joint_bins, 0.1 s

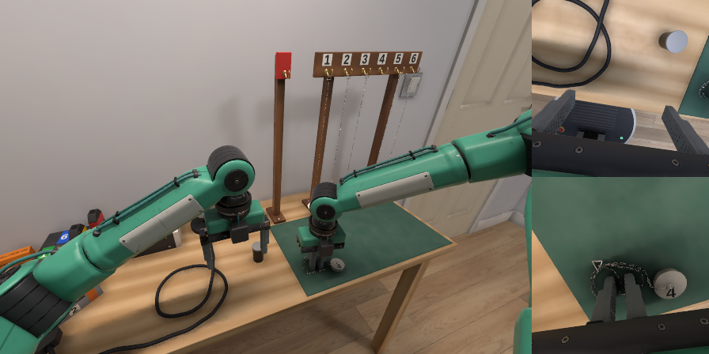R joints -54 128 36 119 99 -59 -114, 494 -310 12, 0 0 -100, -20 -98 0, 12. L joints 77 1 -65 96 78 -116 89, 492 -96 132, 0 0 -100, 0 -100 0, 110. Torso joints 432. Camera 140 -33 526, 82 -30 -49, -34 -94 0

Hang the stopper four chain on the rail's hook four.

128 128 128 128 128 128 128 28 128 128 128 128 128 128 128 255 128
